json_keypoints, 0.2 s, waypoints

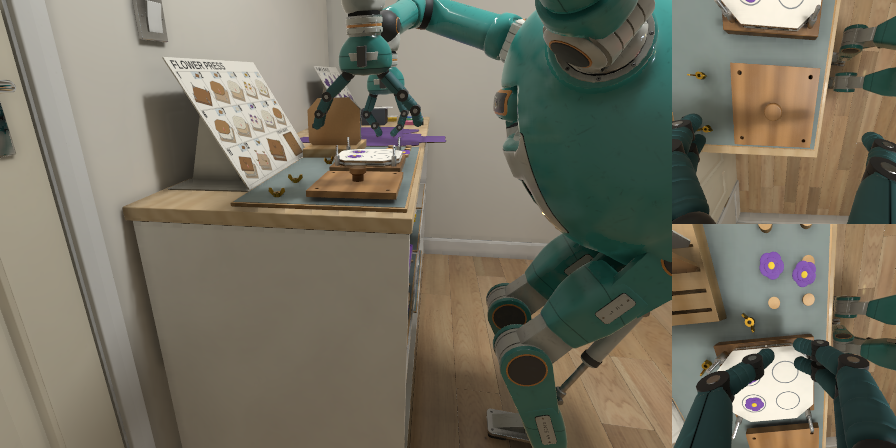R 418 -116 887, -3 -1 -100, -100 3 3, 21, tips 0 -19 145, 12 18 146, -12 18 146. L 418 178 933, 0 -9 -100, -100 -1 0, 126, tips 0 91 135, 12 -90 136, -12 -90 136. Base. Camera 295 923 1016, 23 -91 -34, -97 -23 -4
{"right": {"points": [421.0, -114.7, 1006.9, 437.9, -116.2, 886.4, 397.4, -114.8, 887.6], "thumb": [0.0, -19.4, 145.4], "index": [11.5, 18.2, 146.4], "middle": [-11.5, 18.4, 146.0]}, "left": {"points": [418.3, 188.6, 1052.7, 344.9, 176.6, 933.5, 491.0, 178.6, 933.0], "thumb": [0.0, 90.8, 135.1], "index": [11.5, -90.1, 136.3], "middle": [-11.5, -90.4, 136.1]}, "base": [0.0, 0.0, 0.000]}

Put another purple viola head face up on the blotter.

{"right": {"points": [419.5, -122.2, 1008.8, 440.4, -123.5, 887.4, 384.9, -121.9, 890.6], "thumb": [0.0, -27.3, 145.3], "index": [11.5, 26.2, 146.4], "middle": [-11.5, 26.4, 146.0]}, "left": {"points": [418.4, 188.8, 1052.4, 345.0, 176.8, 933.2, 491.1, 178.8, 932.6], "thumb": [0.0, 90.9, 135.0], "index": [11.5, -90.1, 136.4], "middle": [-11.5, -90.8, 135.4]}, "base": [-0.1, -0.1, 0.000]}
